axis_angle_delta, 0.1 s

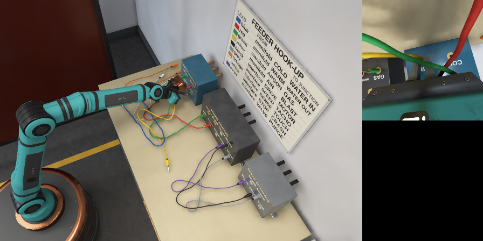R 1012 -90 57, 78 -18 -59, 22 98 0, 12. Camera 374 -826 1352, 34 40 -85, 79 -62 3

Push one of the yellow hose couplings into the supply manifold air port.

position: 0.9 -0.2 0.0; rotation: 0.41 0.55 -0.73 0.2; gripper: 0.0
